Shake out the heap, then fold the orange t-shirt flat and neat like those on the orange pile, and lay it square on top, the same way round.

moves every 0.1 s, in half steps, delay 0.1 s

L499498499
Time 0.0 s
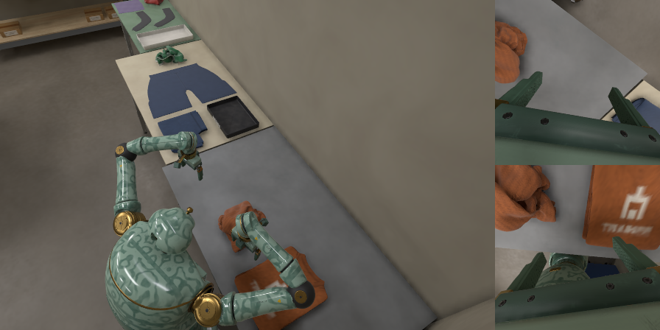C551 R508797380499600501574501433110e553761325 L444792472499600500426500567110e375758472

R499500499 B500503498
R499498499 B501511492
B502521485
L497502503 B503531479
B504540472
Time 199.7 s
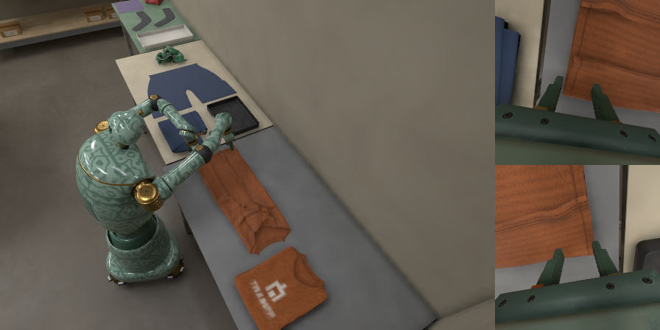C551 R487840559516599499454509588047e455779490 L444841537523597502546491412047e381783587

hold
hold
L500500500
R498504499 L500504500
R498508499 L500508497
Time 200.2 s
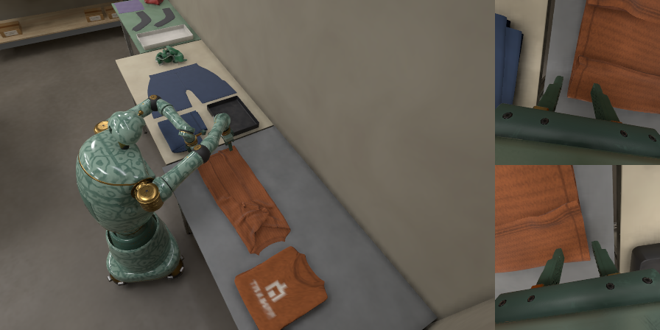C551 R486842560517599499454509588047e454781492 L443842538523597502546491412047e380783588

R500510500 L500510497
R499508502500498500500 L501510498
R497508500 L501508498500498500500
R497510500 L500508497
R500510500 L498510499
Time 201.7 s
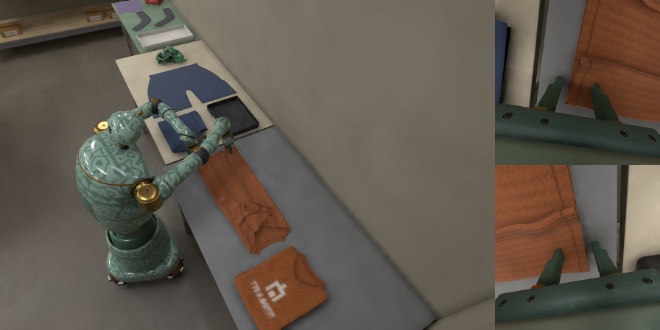C551 R485849560516599499453508588047e452785493 L443849537522597502547491412047e381788587

hold
hold
hold
R498500499
R498502499 L500502500
R500504500 L500506500
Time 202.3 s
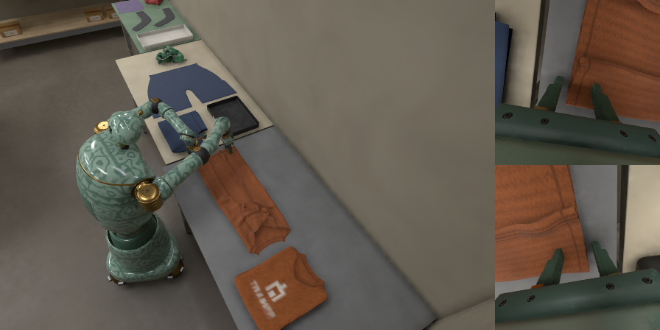C551 R485849560517599499453509588047e452785493 L444849537522597502547491412047e381788587

R500506500 L500506500
L500506500
L502506501
L502506501
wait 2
R502506497499500502485 L502506497500500500485
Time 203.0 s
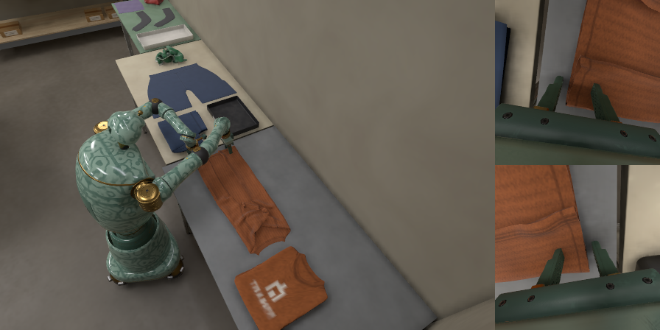C551 R485849560516599500453508588047e452786493 L444850537522597502547491412047e381788587

R505506491 L506506492
R507504488 L506506489
L503504492
R504506495
hold
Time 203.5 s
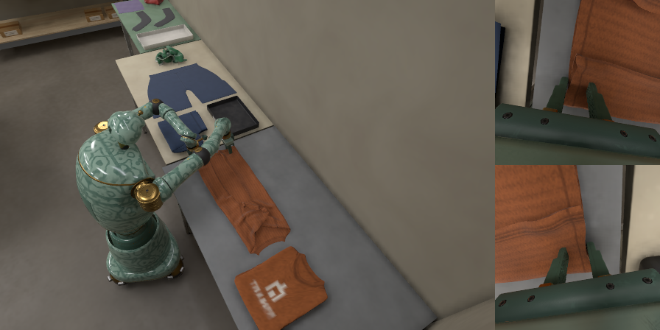C551 R486849559516599499453508588032e454785492 L445850536522597502547491412032e382789586

hold
R504506495498500499490 L501506496502500501490
R506506489498500499490 L505506491502500501490
R508506486500500500495 L506506489500500500493
L503506492
hold
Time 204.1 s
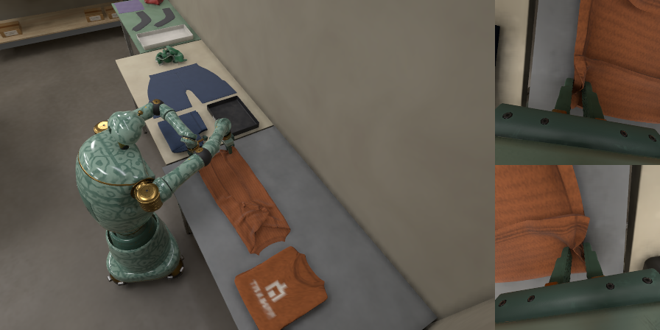C551 R487849557516599499453509588018e456784490 L445850534523597502547491412017e383789585

R501506498
hold
hold
L498506499502500501504
hold
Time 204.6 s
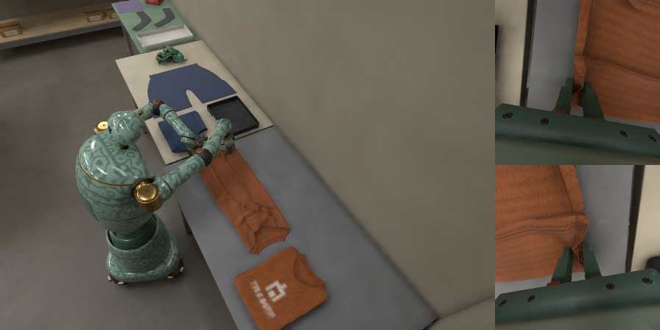C551 R487849557516599499453509588018e457784489 L445850534523597502547491412017e384789585

L500506500499502502497
hold
L500506500502500501500
hold
hold
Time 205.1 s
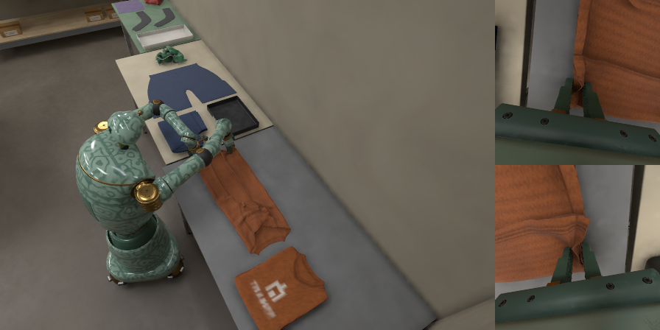C551 R487849557516599499453509588018e457784489 L446850534523597502547491412018e384789585

R501506498500500500491 L498506499500500500491
R502506497500500500491 L501506496500500500491
R505506494500500500491 L503506492500500503495
R505506494 L503508492500500503495
R504506495 L501506496
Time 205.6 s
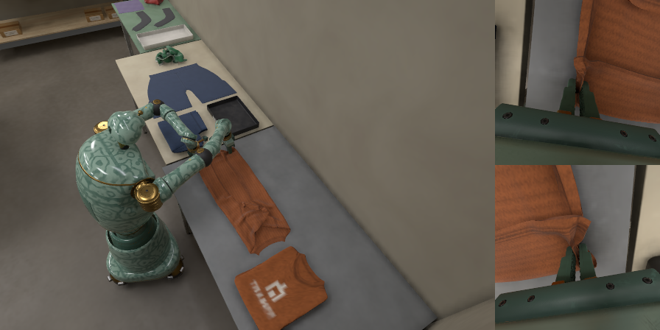C551 R487849557516599499453509588008e457784489 L446850533522597502547491412006e384788584

R502506497500500500495
hold
hold
L500508500
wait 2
R504492495 L502492494
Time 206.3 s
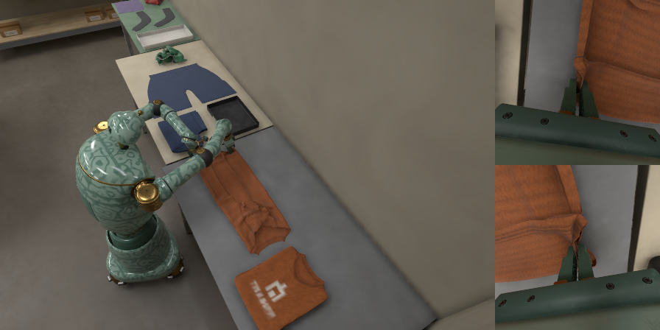C551 R487849556516599499453509588005e458784488 L446850533522597502547491412006e385788584

R507476491502502501500 L506478489
R508468486503502502500 L505468486504502501500
R505464486506500502500 L504464485506502502500
R505466486508500503500 L507464485506500502500
R508468486506500505500 L508464486508498503500
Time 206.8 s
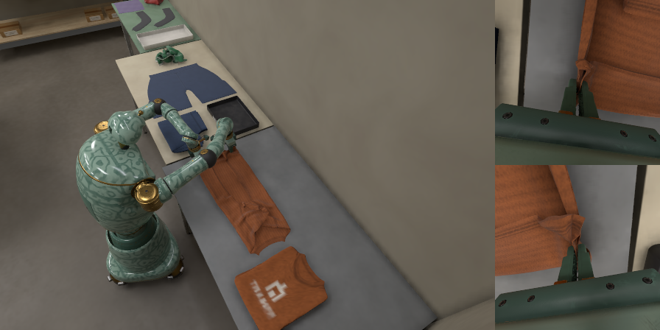C551 R489842553515599502453506588004e462779484 L447843530521598505546495411006e387784581

R508468486506500505500 L507466485506500505500
R507468488506500502500 L505468486505500504500
R503480492503500502500 L503480492503500502500
hold
hold
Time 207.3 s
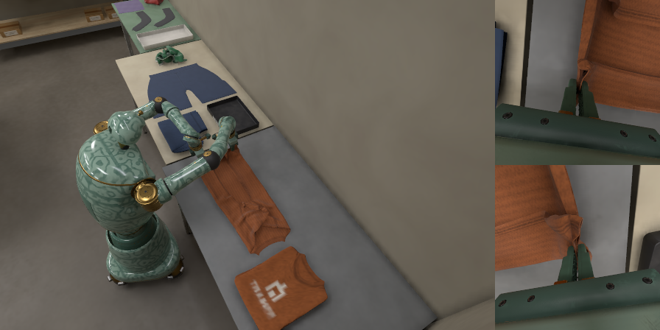C551 R491835551512599506453500588004e467774477 L449836527518598509546500411006e391777576

hold
hold
R505476486504500501500 L504476488504500501500
R511454476509500502500 L512452479508500503500
R513444470510500503500 L515444471509500505500
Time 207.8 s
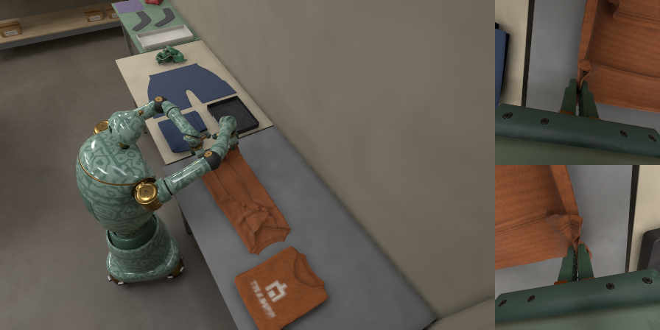C551 R492832549512599508454498589004e468773475 L450832526518598511546502411006e392775575

R514446473509500502500 L515446471508498503500
R514448475508500503500 L514448473508500503500
R512448474508500503500 L514448473508500503500
R515448471509500502500 L515446471509500505500
R515448471509500502500 L515448471509500505500
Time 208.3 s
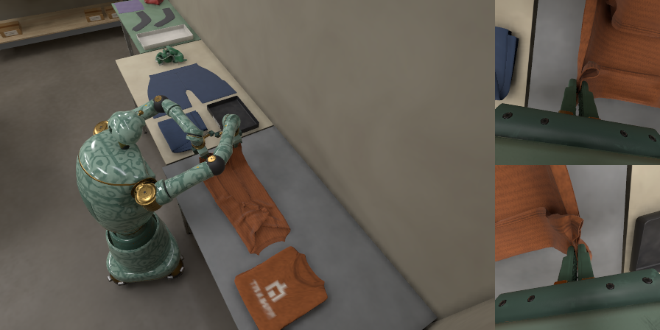C551 R496817542510598517454490588004e473766463 L455818519514597519547510412006e397763562

R516450469509500505500 L516450469508500503500
R518450471509500505500 L516450469508500503500
R518450471509500505500 L516450469509500505500
R515454471508500503500 L515454471509500505500
R509470482506500502500 L509472482506500502500
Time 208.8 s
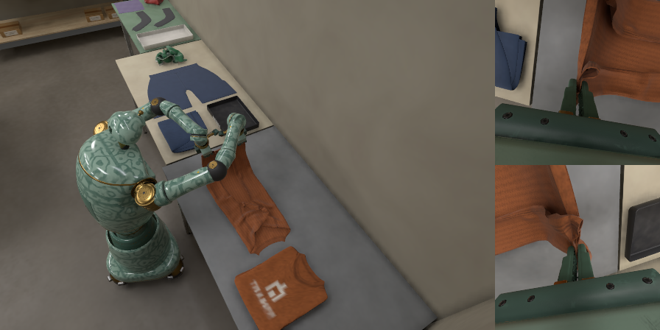C551 R501804533506597525454481587004e476760452 L459804510510596527546519413006e400753546

hold
hold
hold
hold
hold
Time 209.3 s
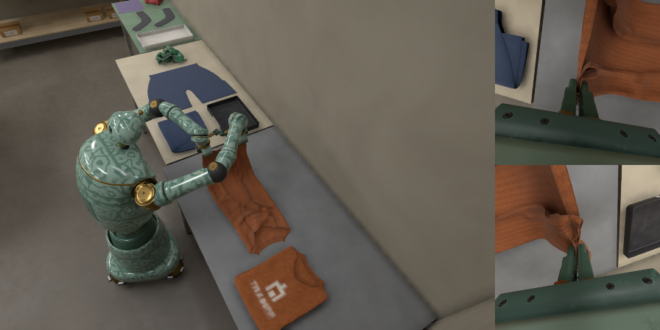C551 R502801532506596527454479586004e476759449 L460802509509595528546521414006e400751540

hold
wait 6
B499495500
B498487500
R501498496 B497479500
B495471500
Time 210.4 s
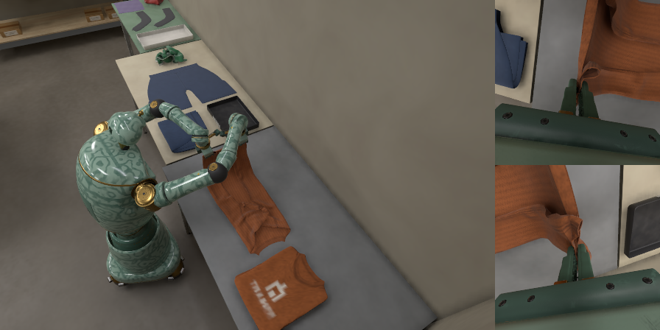C551 R503801530506596526454479586004e477759447 L461802507509596528546521414006e402751538

B494464500
B493458500
B492454500
B492450500
B492448500
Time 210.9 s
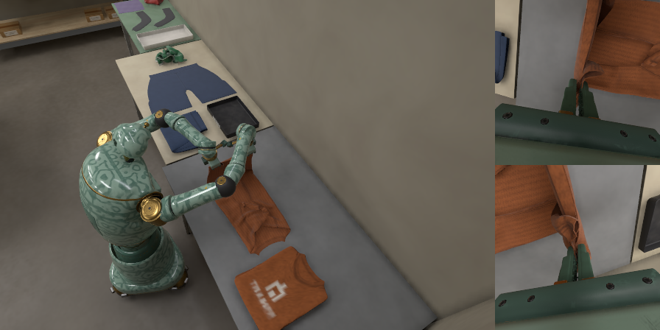C551 R513801511506596527454479586004e487759428 L471802488509596528546521414006e411751520

B492448500
B492449500
B492451500
B492456500
B493461500
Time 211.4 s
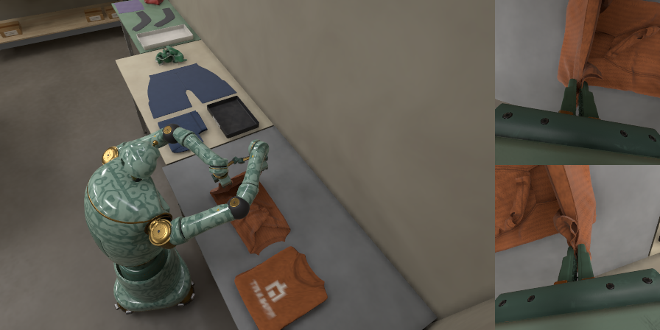C551 R526801486506596527454479586004e501759403 L485802463509595528546521414006e425751495

B495467500
B496474500
B497482499
B498491499
hold
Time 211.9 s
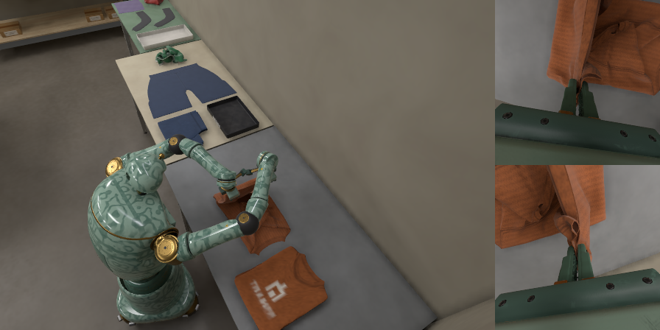C551 R534802471506596527454479586004e509759389 L493802448509595528545521414006e433751480

hold
hold
hold
hold
hold
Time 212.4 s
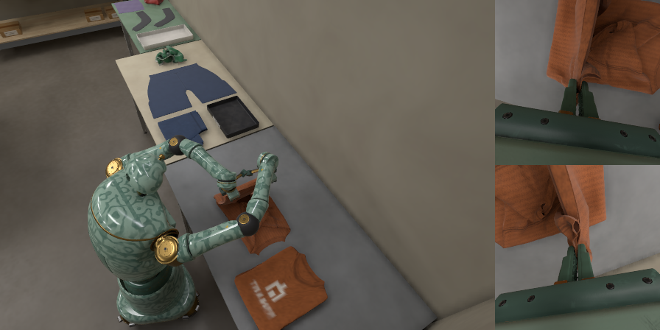C551 R534801471506596527454479586004e509759388 L493802448509595528545521413006e433751479

hold
hold
hold
R497498500 L497498500 B500499500
R496498505 L496498505 B500497500
R495498506 L495498506 B499496500
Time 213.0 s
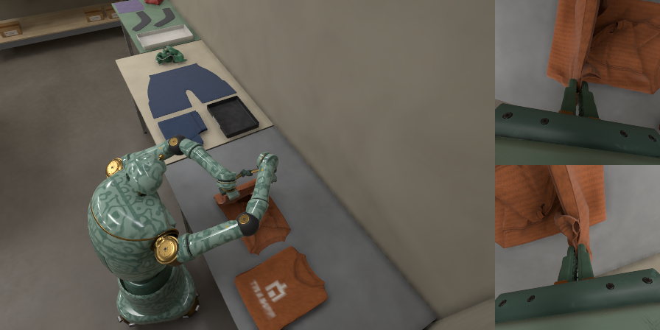C551 R534801471506596527454479586004e509759388 L493802448509596528545521413006e433751479

R494500508 L494500508 B499495500
R491498511 L490498510 B499494500
R492498514 L490498513 B499493500
R491498515 L491498515 B499491500
R489498517 L489500517 B499490500
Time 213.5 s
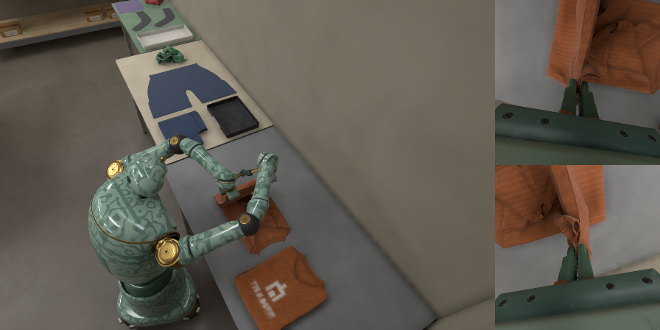C551 R534801471506596527454479586004e509759388 L493802448509595528545521413006e433750480

R488500519 L488500519 B499489500
R486498522 L486498522 B498488501
R486498522 L486498522 B498487501
R484498523 L483498522 B498486500
R486498525 L485498526 B498486500
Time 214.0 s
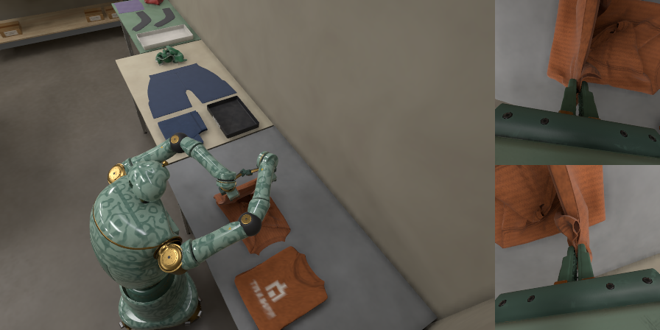C551 R534801471506596527454479586004e511759388 L493802448510595528546521414006e434750481

R483498525 L485498526 B498485500
R481498528 L482498527 B498484500
R484498528 L482498527 B498484501
R484498528 L482500529 B498484501
R482498529 L482500529 B498484500
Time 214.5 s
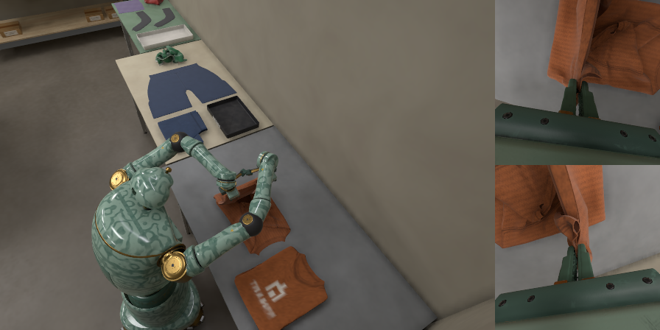C551 R534801472505596527454479586004e512759388 L493802449510595528546521414006e434749482

R482498529 L481498528 B498484500
R482498529 L482498527 B498484500
R481498528 L481498528 B497484500
R482498527 L484498528 B497484500
R483498525 L483498525 B498484501
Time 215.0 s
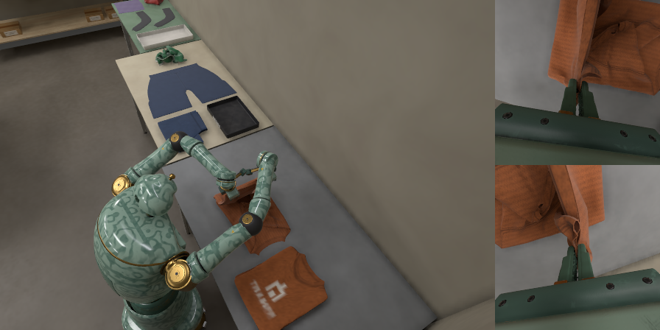C551 R534801472505596526454479586004e512760388 L492802449509595528546521414006e434748482

R485498526 L483500525 B498485501
R485500526 L485500526 B498486500
R484498523 L484498523 B498487500
R487498520 L486498522 B499487500
R487498520501500498500 L487498520 B499488500
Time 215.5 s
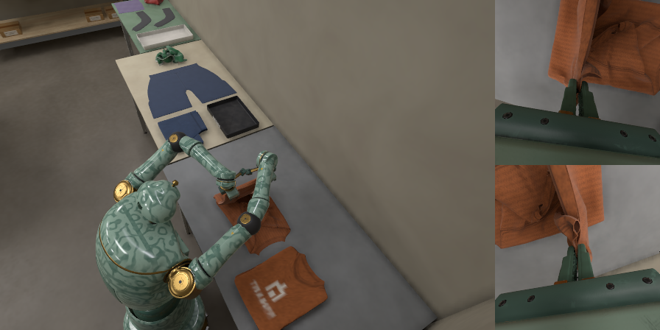C551 R533801472505596527454479586004e510760389 L492802449510595528546521414006e433748481

R490498520 L489498517 B498490500
R489498517 L488498516 B498491500
R489496514 L489498514 B499491501
R493498512 L491500511 B499492501
R495500509 L493500509 B499494500
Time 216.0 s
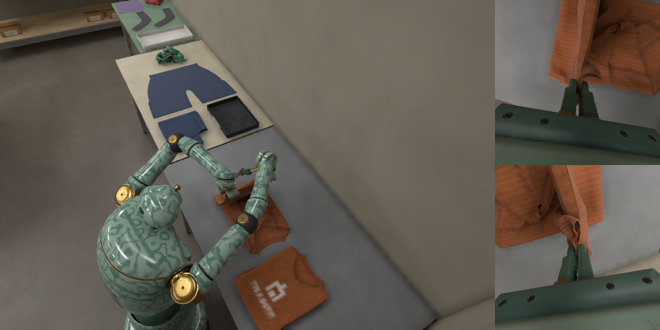C551 R533801472506596527454479586004e508761390 L492802449509595528546521414006e432748480

R494498508 L492498507 B500496500
R496498505 L496498505 B500497500
R498500503 L498498503
hold
hold
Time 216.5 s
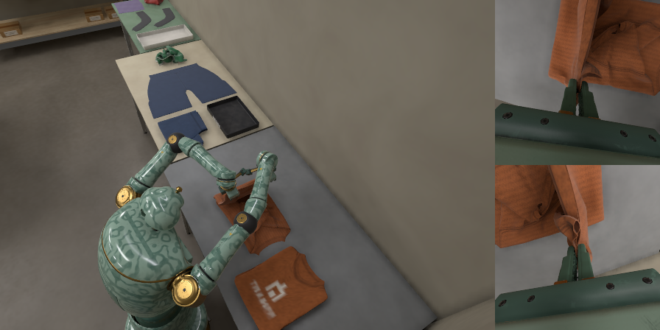C551 R534802472506596527454479586004e507762390 L492802449509595528546521414006e431748480

hold
hold
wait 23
B500498500
B499489500
B499476500
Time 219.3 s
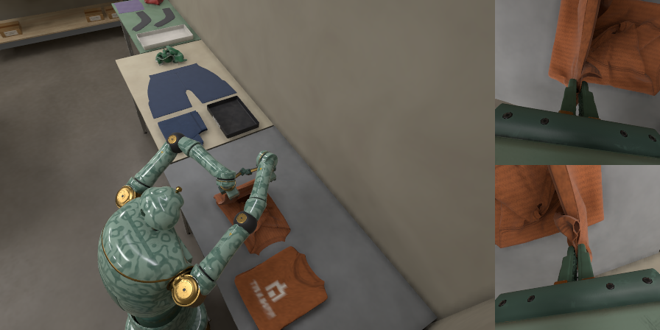C551 R533802472506596527454479586004e507762390 L492802449509595528546521414006e432748480

B499469499
B499472499
B499483500
hold
hold
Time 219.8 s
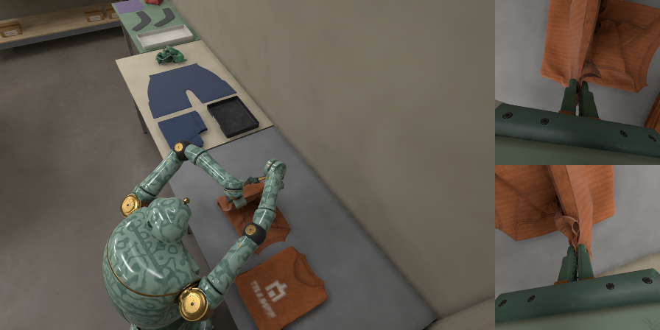C551 R542802461506596527454478586004e515762379 L500802438509595529546522414006e439748469

hold
hold
hold
hold
hold
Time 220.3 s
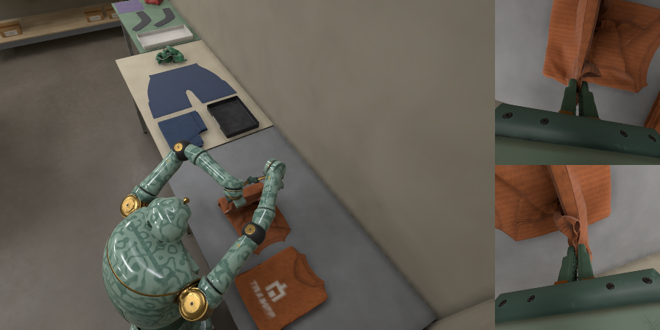C551 R541802461506596527454479586004e515762379 L500802438509595528546521414006e439748469

R504516488 L505516486
R510532475502500501500 L511532476502500501500
R513538470 L513538470
R513536470502498504500 L513536470502498501500
R511534473 L512536471
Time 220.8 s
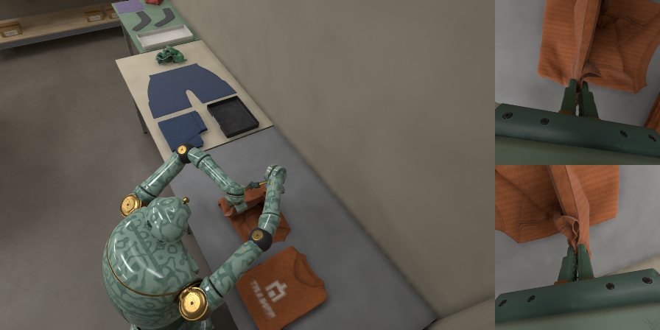C551 R543807457506596527454478586004e522764373 L502808434509595529546522414006e443751467

R511536473 L513536470503500500500
R512536471500500503500 L513538470
R513536470 L513536470502500501500
R515536471502498501500 L512536471
R514534473502498501500 L512536471
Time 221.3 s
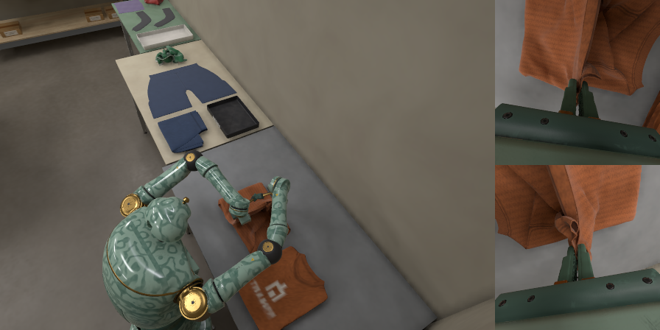C551 R547818450503596528454477585004e530769363 L506818426507595530546524415006e451757461

R514536473 L515536471500498500500
R515534471500498503500 L516536469503498500500
R515536471 L516536469
R513534470 L516534469
R515534471502498501500 L515534471500498500500
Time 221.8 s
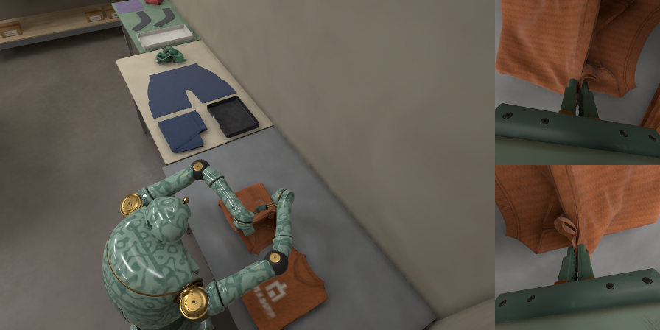C551 R551828442501596529453475584004e536774355 L510828418507595532547525415006e459763453

R514532473 L514532473
R508518483 L509518482
R502504494 L502504494501500498500
hold
hold
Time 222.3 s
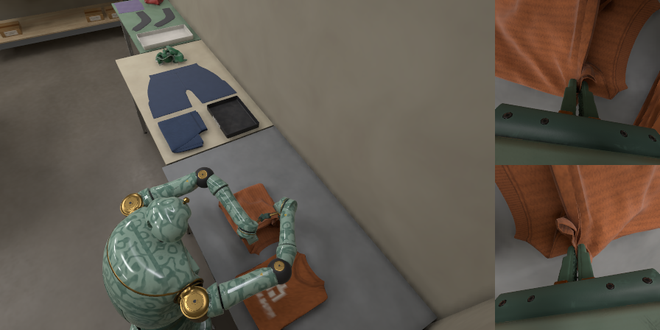C551 R554834437501596529452474584004e539778350 L513835413506594532548525416006e462768448

hold
hold
R503508492502498501500 L505508491
R507516485 L508516483502498501500
R510520480503498502500 L510520480
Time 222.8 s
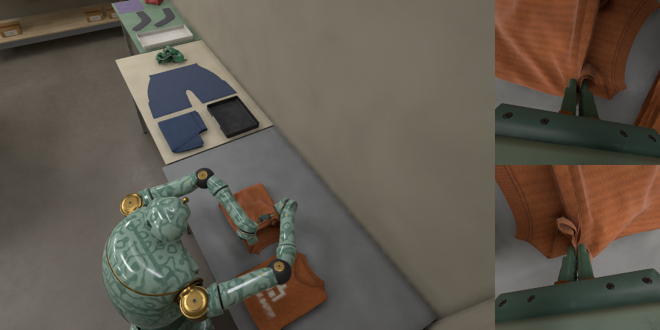C551 R555836436500595530451474583004e539778349 L514836412506594532548525416006e463768447

R509520482504498501500 L510520480
R508520483504498501500 L509520482501498498500
R509520485505500504500 L508520481503498500500
R509522485506500505500 L508520483
R508520486508500503500 L507518485503500500500
